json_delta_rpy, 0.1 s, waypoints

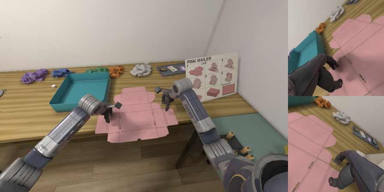R 573 -234 52, -13 9 -99, 98 -10 -14, 51, tips 15 15 124, 23 81 125, 6 82 125, -10 40 66, -21 39 59. L 554 112 39, -9 1 -100, -99 9 9, 39, tips 16 -22 124, 24 -76 125, 6 -75 125, -10 -40 65, -21 -39 59. Base. Head -10 43. Camera 115 -15 603, 71 -13 -69, -18 -98 0

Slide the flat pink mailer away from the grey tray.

{"right": {"position": {"x": 24.6, "y": -4.5, "z": 10.0}, "rotation": {"roll": 5.5, "pitch": 3.4, "yaw": -5.3}, "grip": 0.57, "thumb": {"thumb_x": 0.0, "thumb_y": -4.0, "thumb_z": 0.0}, "index": {"index_x": 0.0, "index_y": 1.0, "index_z": 0.0}, "middle": {"middle_x": 0.0, "middle_y": 0.0, "middle_z": 1.0}, "ring": {"ring_x": 0.0, "ring_y": 0.0, "ring_z": 1.0}, "little": {"little_x": 0.0, "little_y": 0.0, "little_z": 1.0}}, "left": {"position": {"x": -30.5, "y": -55.4, "z": 0.0}, "rotation": {"roll": -0.1, "pitch": -0.9, "yaw": -3.0}, "grip": 0.45, "thumb": {"thumb_x": -1.0, "thumb_y": 4.0, "thumb_z": 0.0}, "index": {"index_x": 0.0, "index_y": 0.0, "index_z": 1.0}, "middle": {"middle_x": 0.0, "middle_y": -1.0, "middle_z": 0.0}, "ring": {"ring_x": 0.0, "ring_y": 0.0, "ring_z": 1.0}, "little": {"little_x": 0.0, "little_y": 0.0, "little_z": 1.0}}, "base": {"forward": 0.2, "left": -0.1, "turn_left": 0.0}, "head": {"pan": -0.9, "tilt": 0.2}}
